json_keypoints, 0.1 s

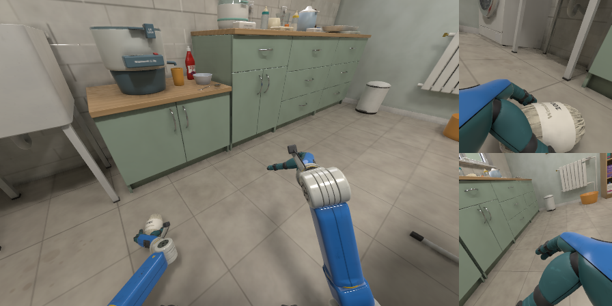R 570 -181 486, 71 46 -53, 54 -84 0, 96, tips 15 -12 123, 21 106 124, 4 106 125. L 582 379 51, 80 17 -58, 20 -98 0, 93, tips 15 6 124, 21 -100 126, 4 -103 125. Base. Head 0 34. Camera 140 0 818, 82 0 -57, 0 -100 0
{"right": {"points": [485.0, -236.2, 550.0, 538.8, -132.4, 486.1, 602.0, -229.7, 486.6], "thumb": [14.9, -12.4, 122.9], "index": [21.1, 105.8, 124.2], "middle": [4.1, 106.3, 125.4]}, "left": {"points": [486.6, 359.4, 120.9, 593.8, 324.1, 51.3, 571.0, 434.3, 51.4], "thumb": [15.4, 6.3, 124.1], "index": [21.0, -99.8, 126.1], "middle": [4.3, -102.8, 125.3]}, "base": [0.0, 0.0, 0.000], "head": [-0.001, 0.602]}

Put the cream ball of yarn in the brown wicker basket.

{"right": {"points": [485.0, -236.1, 549.8, 538.9, -132.3, 485.8, 602.0, -229.6, 486.4], "thumb": [15.0, -12.5, 122.9], "index": [21.1, 106.0, 124.1], "middle": [4.1, 106.5, 125.3]}, "left": {"points": [500.5, 362.4, 109.3, 605.3, 337.5, 39.6, 586.9, 426.6, 39.6], "thumb": [15.4, -7.3, 124.5], "index": [21.1, -91.5, 125.7], "middle": [4.4, -90.6, 125.3]}, "base": [0.0, -0.1, 0.000]}
